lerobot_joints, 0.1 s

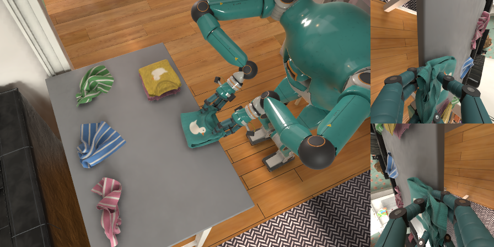R joints 113 50 -92 131 25 -90 -68, 524 -38 723, 77 10 -63, -64 0 -77, 1, tips 0 -12 146, 12 6 147, -12 7 148. L joints 125 55 -106 135 -154 81 121, 526 72 727, 76 -11 -64, 65 0 76, 18, tips 0 17 145, 12 -18 146, -12 -18 146. Torso joints 274. Base. Camera 880 507 1740, -21 -45 -87, -91 41 2
{"right_j1.pos": 113.0, "right_j2.pos": 49.5, "right_j3.pos": -91.9, "right_j4.pos": 131.1, "right_j5.pos": 24.9, "right_j6.pos": -90.1, "right_j7.pos": -67.6, "right_grip.pos": 1, "right_thumb_x.pos": 0.0, "right_thumb_y.pos": -11.7, "right_thumb_z.pos": 146.3, "right_index_x.pos": 11.5, "right_index_y.pos": 6.5, "right_index_z.pos": 147.0, "right_middle_x.pos": -11.5, "right_middle_y.pos": 6.8, "right_middle_z.pos": 147.6, "left_j1.pos": 124.9, "left_j2.pos": 55.4, "left_j3.pos": -105.9, "left_j4.pos": 134.6, "left_j5.pos": -153.5, "left_j6.pos": 81.3, "left_j7.pos": 121.1, "left_grip.pos": 14, "left_thumb_x.pos": 0.0, "left_thumb_y.pos": 16.9, "left_thumb_z.pos": 145.2, "left_index_x.pos": 11.5, "left_index_y.pos": -18.2, "left_index_z.pos": 146.3, "left_middle_x.pos": -11.5, "left_middle_y.pos": -18.0, "left_middle_z.pos": 146.3, "t1.pos": 274.3, "forward.pos": 0.0, "left.pos": 0.0, "turn_left.pos": 0.0}

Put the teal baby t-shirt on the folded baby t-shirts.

{"right_j1.pos": 113.0, "right_j2.pos": 49.6, "right_j3.pos": -91.9, "right_j4.pos": 131.1, "right_j5.pos": 25.0, "right_j6.pos": -90.1, "right_j7.pos": -67.6, "right_grip.pos": 0, "right_thumb_x.pos": 0.0, "right_thumb_y.pos": 15.9, "right_thumb_z.pos": 130.5, "right_index_x.pos": 11.5, "right_index_y.pos": -14.5, "right_index_z.pos": 135.6, "right_middle_x.pos": -11.5, "right_middle_y.pos": -15.0, "right_middle_z.pos": 135.9, "left_j1.pos": 124.4, "left_j2.pos": 55.0, "left_j3.pos": -106.0, "left_j4.pos": 134.7, "left_j5.pos": -154.0, "left_j6.pos": 81.8, "left_j7.pos": 121.4, "left_grip.pos": 8, "left_thumb_x.pos": 0.0, "left_thumb_y.pos": 12.9, "left_thumb_z.pos": 145.2, "left_index_x.pos": 11.5, "left_index_y.pos": -14.2, "left_index_z.pos": 146.3, "left_middle_x.pos": -11.5, "left_middle_y.pos": -14.0, "left_middle_z.pos": 146.3, "t1.pos": 274.3, "forward.pos": 0.1, "left.pos": 0.0, "turn_left.pos": 0.0}
